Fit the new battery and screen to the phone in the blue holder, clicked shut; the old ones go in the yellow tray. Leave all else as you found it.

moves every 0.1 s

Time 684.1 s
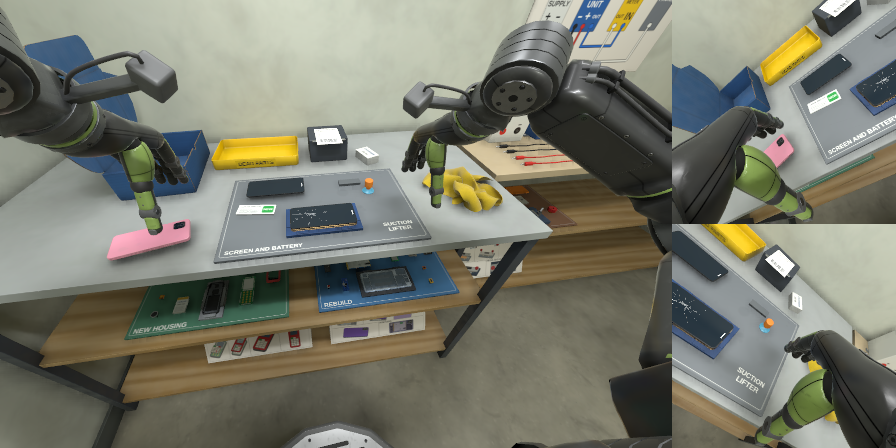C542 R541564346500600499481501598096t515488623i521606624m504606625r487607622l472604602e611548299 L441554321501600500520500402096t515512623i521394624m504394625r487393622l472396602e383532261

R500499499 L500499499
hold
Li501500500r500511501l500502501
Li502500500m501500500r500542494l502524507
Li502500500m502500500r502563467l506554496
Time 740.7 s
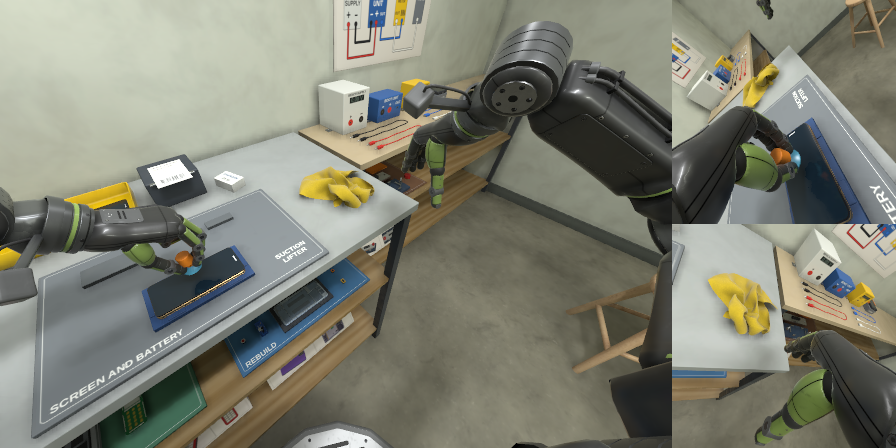C542 R541564346500600499481501598096t515488623i521606624m504606625r487607622l472604602e611548299 L440582313509599514425516435009t516464625i520440624m504439624r490459561l479460556e370545233

hold
hold
hold
L503496513499498501500
L507493528498495502500
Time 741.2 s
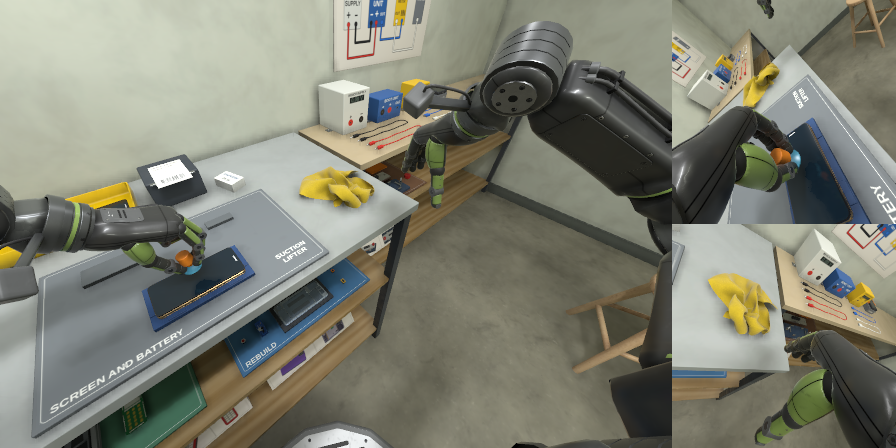C542 R541564346500600499481501598096t515488623i521606624m504606625r487607622l472604602e611548299 L441581315509599514426516434009t516464625i520440624m504439624r490459561l479460556e371544236

L510492540497493503500
L511493546497492504500
L511496549497491505500e523481546
L511501548497491504500e526484544
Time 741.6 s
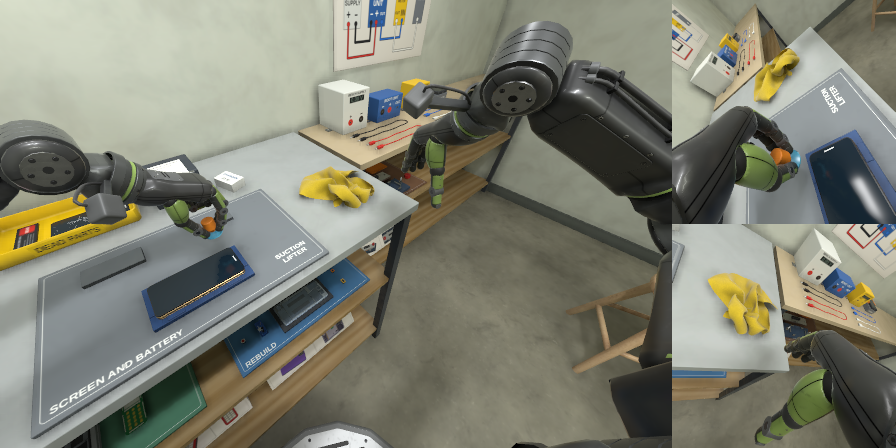C542 R541564346500600499481501598096t515488623i521606624m504606625r487607622l472604602e611548299 L444579334502600509433508426009t516464625i520440624m504439624r490459561l479460556e378537255

L510511545498491503500e526492540
L509522540499491502500
L506526531500492501500
L503526520500495501500
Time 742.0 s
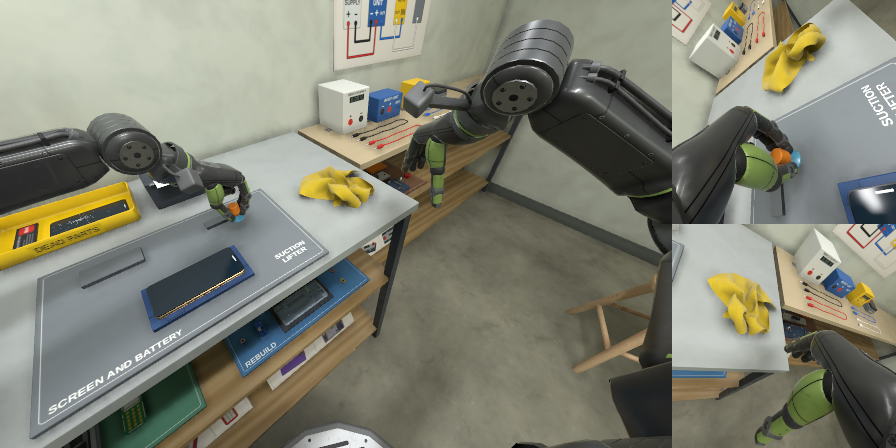C542 R541564346500600499481501598096t515488623i521606624m504606625r487607622l472604602e611548298 L448587351498600505443503418009t516464625i520440624m504439624r490459561l479460556e388536270

L501520509
L500513502
L500506499
hold
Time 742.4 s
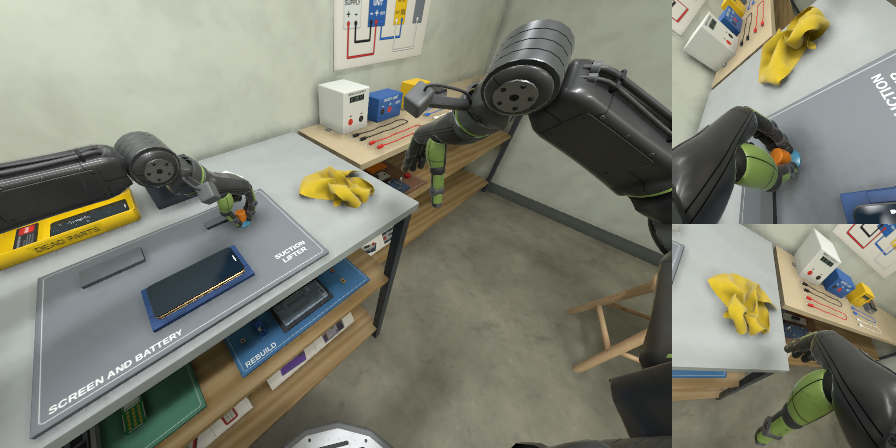C542 R541563346500600499481501598096t515488623i521606624m504606625r487607622l472604602e611548298 L448593354497600505444503417009t516464625i520441624m504439624r490459561l479460556e389538272

hold
Lt501483494i499510496m501510495
L499499499t500494499i500504499m500503499
L499498499t500501500i500499500m500499500
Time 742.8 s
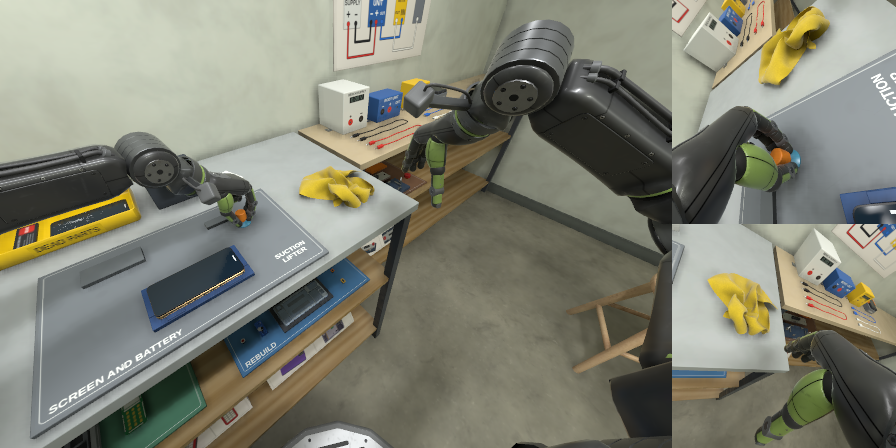C542 R541564346500600499481501598096t515488623i521606624m504606625r487607622l472604602e611548299 L448593354497600506444503417010t516465625i520440624m503439624r490459561l479460556e389538272

Lt500503500i500497500m500497500
L500497499t500505500i499495500m500495500
L500497499t500515499i501486501m501487500r500500502l500500501
L500497499t499513499i502487501m502489501r500501503l500500502
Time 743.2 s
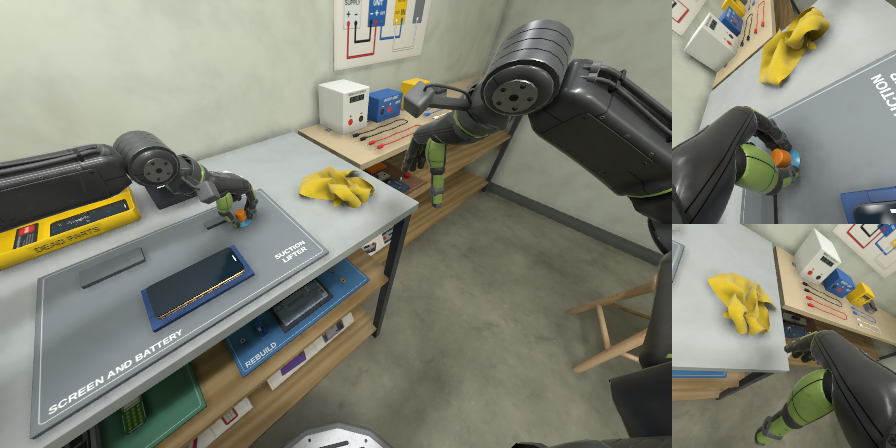C542 R541564346500600499481501598096t515488623i521606624m504606625r487607622l472604602e611548298 L448593354497600505444503417024t516472625i520433624m503432624r490459562l479460556e389538272

L500496499t499507500i503495501m502496501
L500492499m502501501r500500502l500500502
L500487499t500499500r500500502
L500482499l500501501
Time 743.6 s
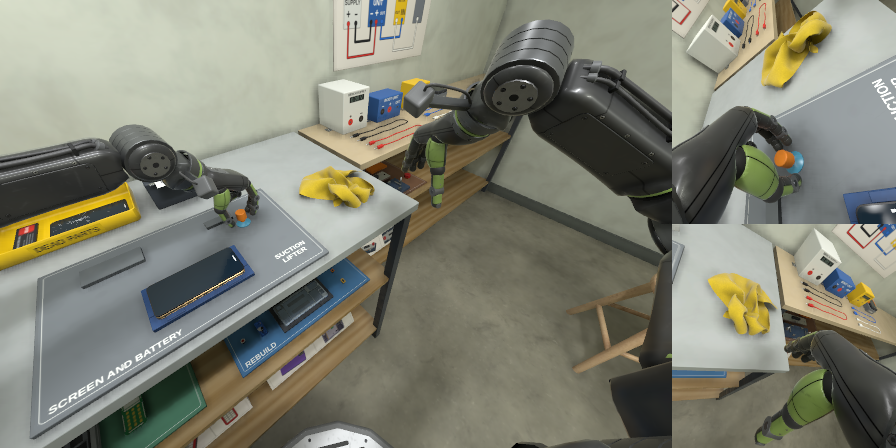C542 R541564346500600499481501598096t515488623i521606624m504606625r487607622l472604602e611548298 L448590354497600506444503417036t515479625i523428625m506428625r490460565l478460559e389537272

L500479499e502490499
L500484499e502491499
L499491499
hold
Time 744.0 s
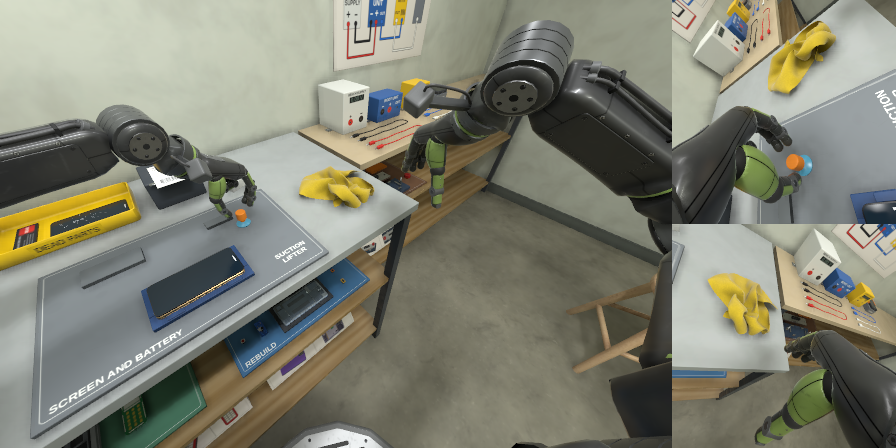C542 R541564346500600499481501598096t515488623i521606624m504606625r487607622l472604602e611548298 L448584354497600505444503417036t515479624i523428625m506428625r490460566l478461559e390534271

hold
hold
L497495485500500499500t500489500i501511500m500511500
L494492470t501490498i500505499m500505498r500500499
